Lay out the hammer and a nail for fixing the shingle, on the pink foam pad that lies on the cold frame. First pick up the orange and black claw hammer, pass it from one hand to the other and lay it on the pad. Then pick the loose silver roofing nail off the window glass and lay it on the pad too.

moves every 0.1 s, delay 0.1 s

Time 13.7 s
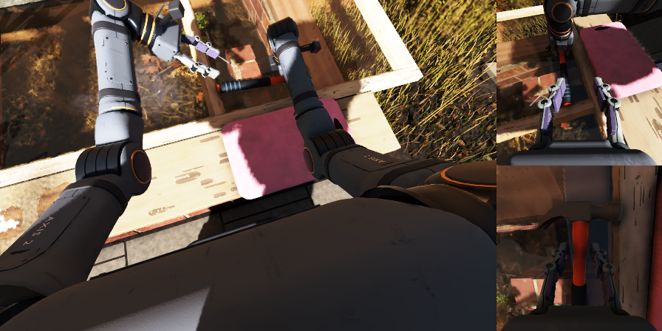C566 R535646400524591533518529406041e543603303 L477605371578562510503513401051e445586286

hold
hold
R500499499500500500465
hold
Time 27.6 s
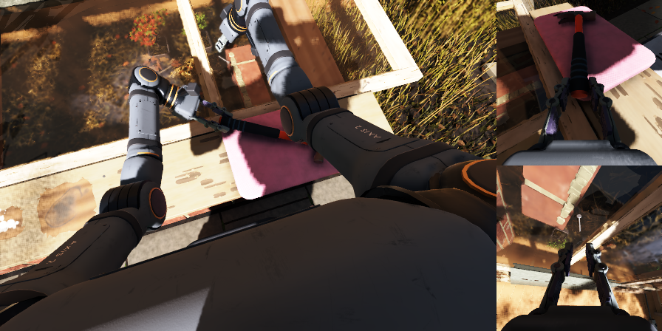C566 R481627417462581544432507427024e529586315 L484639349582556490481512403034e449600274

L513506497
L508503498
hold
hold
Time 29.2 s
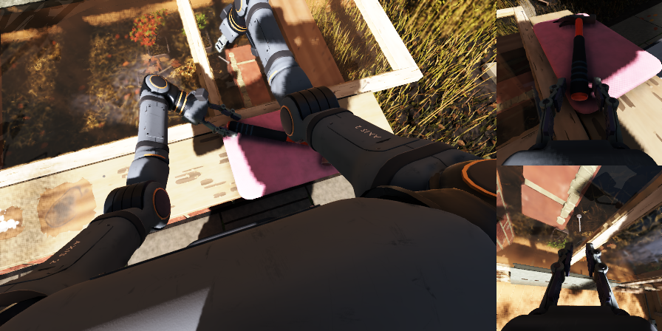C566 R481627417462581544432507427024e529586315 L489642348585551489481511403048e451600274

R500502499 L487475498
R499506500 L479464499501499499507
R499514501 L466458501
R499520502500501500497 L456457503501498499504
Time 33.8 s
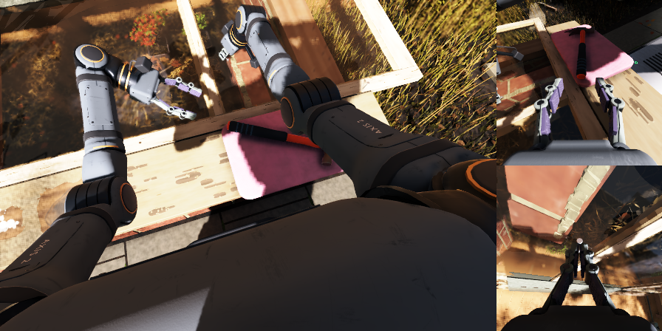C566 R481638419461581544431507428002e529583317 L463619350587550494485514402059e436598275

hold
hold
hold
R504497496500501500500
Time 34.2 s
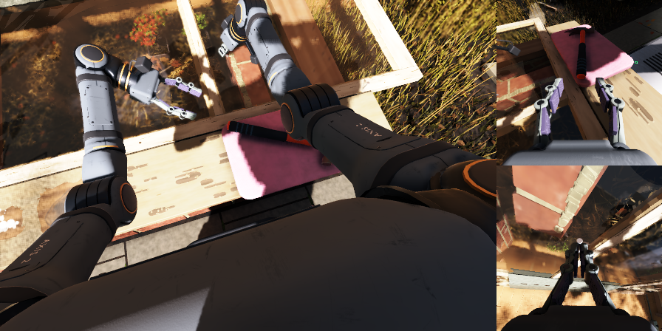C566 R481634418461581544431507428002e529584316 L463619350587550494485514402059e436598275

R508496491500502500500
R516493482500504500500
R524490474500505501500
R533488463499507501500
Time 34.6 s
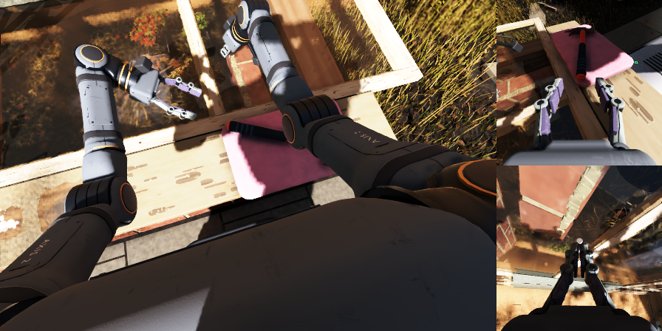C566 R484633415462581545429507430002e530589313 L463619350587550494485514402059e436598275

R541486455499509501500
R546487450499510501500
R549488448499511501500
R550492446498511501500
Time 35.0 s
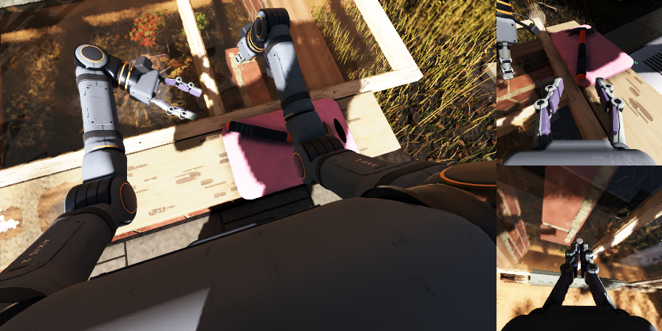C566 R496629401466580549423506437002e538604300 L463619350587550494485514402059e436598275

R550495446498512501500
R551499446498512501500
R551502447499512501500
R551507447499512501500
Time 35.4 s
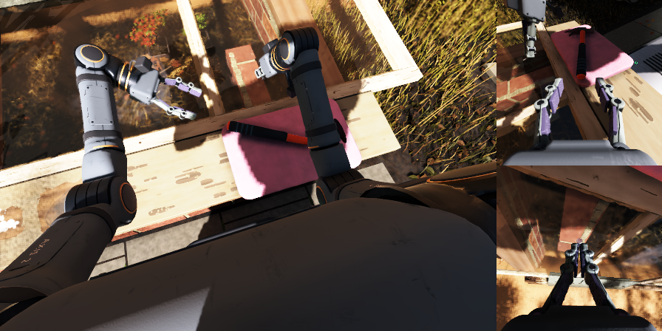C566 R511627386471580552416504446002e551614285 L463619350587550494485514402059e435598275

R550510447499511502500
R550514448499511502500
R550516449498511502500
R547518451498511501500
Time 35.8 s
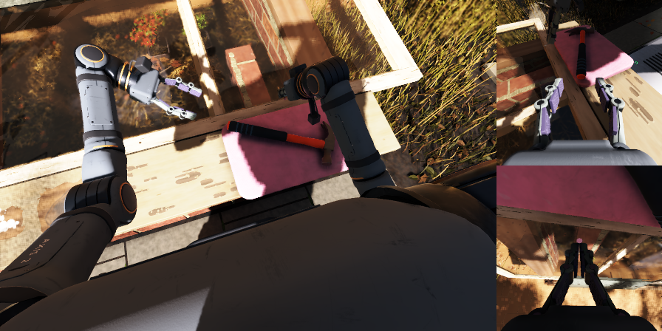C566 R529631367477580556408502460002e574615270 L463619350587550494485514402059e435598276

R541519456499510501500
R529522467499507501500
R518524479499504501500
R509522491
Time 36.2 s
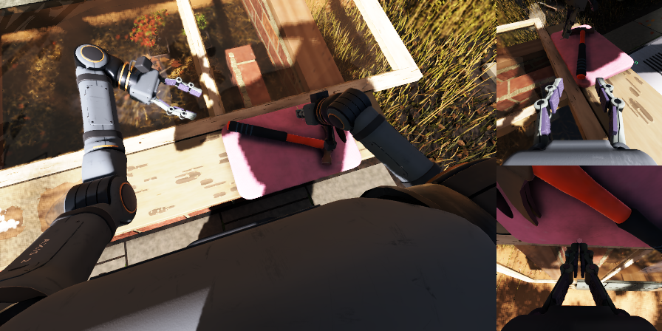C566 R542638354482580557405501470002e603598260 L463619350587550494485514402059e435598276

R504518497
R501511499
hold
hold
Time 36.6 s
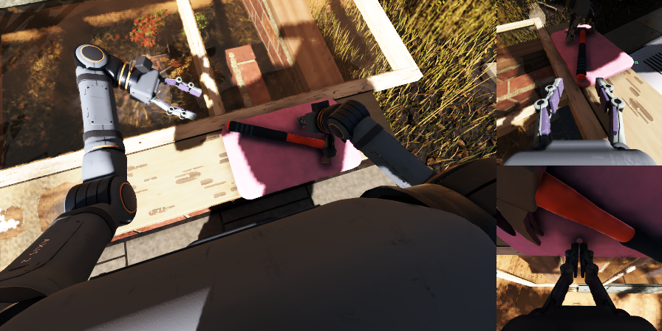C566 R543643353482580557404500471002e603598257 L463619350586550494485514402059e435598276

hold
hold
R500499499500500500510
hold
hold
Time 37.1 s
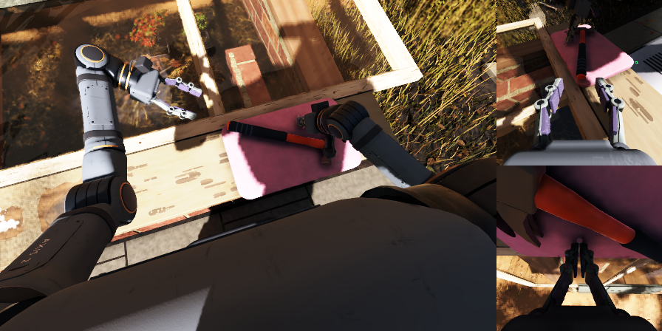C566 R543644353483581557404500471007e603599256 L463619350586550494485514402059e435598276

hold
R500496500
R500491499
R501483499500500500505
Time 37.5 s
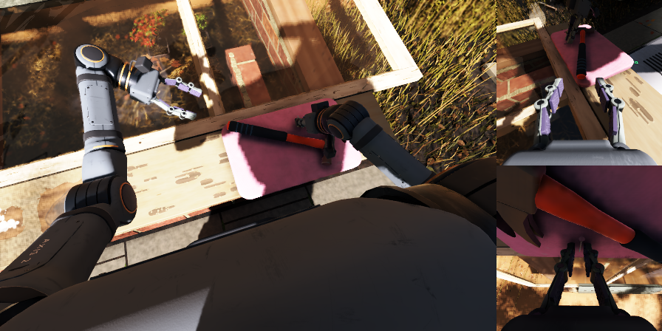C566 R543643353483581557404500471016e603598256 L463619350586550494485514402059e435598276

R502472498
R503463502500500500517
R504456510
R505456518500500500530
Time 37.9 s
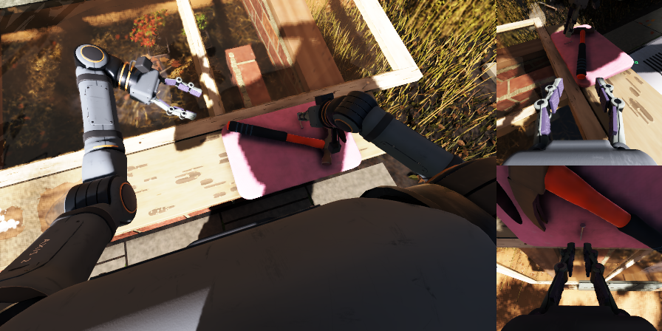C566 R544636353483581557404500471016e611589263 L463619350586550494485514402059e435598276

R506460524
R506468524500500499517
R505476519
R503485512
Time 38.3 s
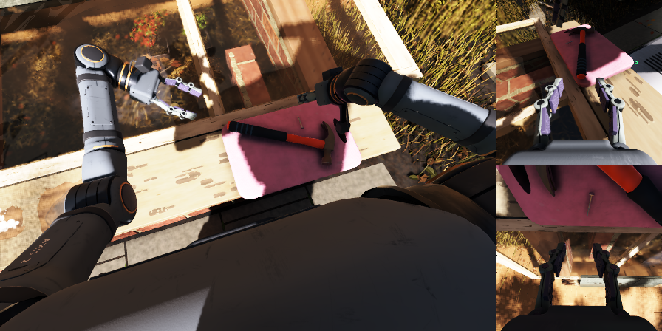C566 R546623361483581556404500471049e618571276 L463619350586550494485514402059e435598276

hold
R500496502
hold
hold
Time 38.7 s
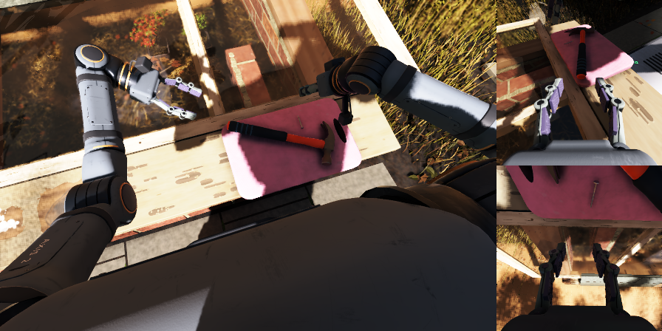C566 R546620363483581556404500471049e617572277 L463619350586550494485514402059e435598276

hold
hold
hold
hold
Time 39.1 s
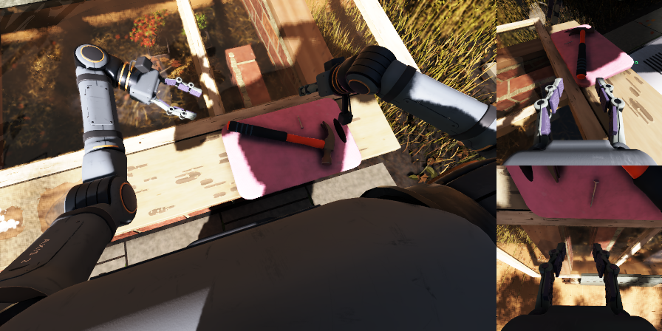C566 R546620363483581557404501471049e616573277 L463619350586550494485514402059e435598276

hold
hold
hold
hold
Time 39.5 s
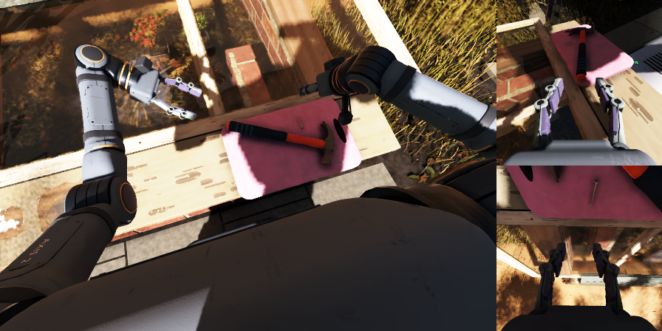C566 R546620363483581557404501471049e616573277 L463619350586550494485514402059e435598276

done
